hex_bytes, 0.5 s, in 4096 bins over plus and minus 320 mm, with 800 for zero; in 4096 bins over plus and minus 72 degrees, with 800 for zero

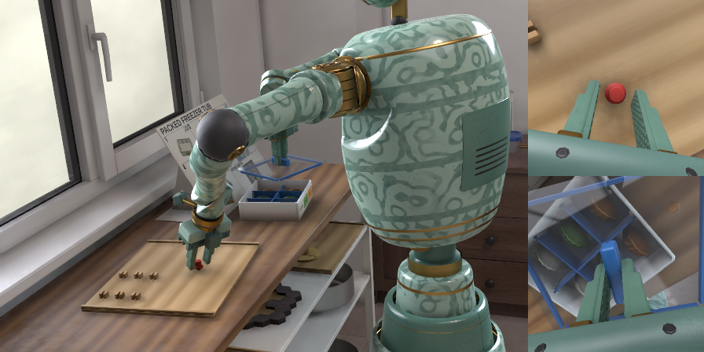R -6 613 2028, 0 100 0, 71 0 70, 13. L -211 708 1602, -27 91 33, 79 1 61, 34. Base. Camera 740, -3 31 95, 100 9 0

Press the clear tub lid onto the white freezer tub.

7C47388667FA7FC4F7FFF800800800800800800B1B800800800
